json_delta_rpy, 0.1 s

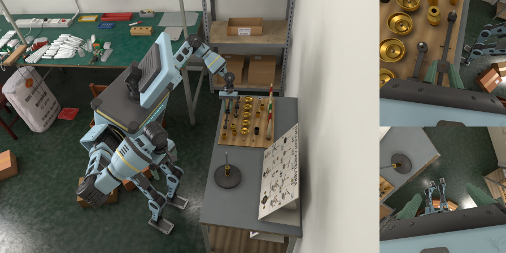R 390 -246 413, 0 0 -100, -10 -99 0, 110. L 318 484 36, 19 -55 -81, -95 -32 0, 27. Base. Camera 950 -772 1445, -41 54 -73, 86 49 -12

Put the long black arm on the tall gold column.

{"left": {"position": {"x": 0.4, "y": -1.5, "z": 5.3}, "grip": 0.11}}
